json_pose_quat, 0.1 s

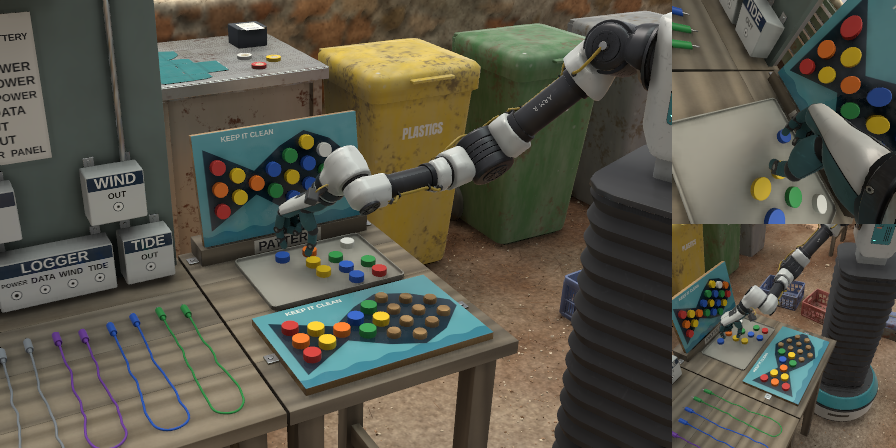R 435 -620 60, 0 -3 -100, 25 -97 3, 28, tips 15 17 125, 15 76 126, 6 43 74, -10 40 66, -21 39 59. Base. Camera 1484 490 850, -65 -62 -44, -69 72 1
{"arm": {"position": [0.435, -0.620, 0.060], "rotation": [0.013, 0.992, 0.128, 0.000], "gripper": 0.028, "thumb": [0.015, 0.017, 0.125], "index": [0.015, 0.076, 0.126], "middle": [0.006, 0.043, 0.074], "ring": [-0.010, 0.040, 0.066], "little": [-0.021, 0.039, 0.059]}, "base": [0.000, 0.000, 0.000]}

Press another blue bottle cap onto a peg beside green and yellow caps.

{"arm": {"position": [0.427, -0.663, 0.053], "rotation": [0.004, 0.991, 0.132, -0.001], "gripper": 0.027, "thumb": [0.016, 0.018, 0.125], "index": [0.015, 0.077, 0.126]}}
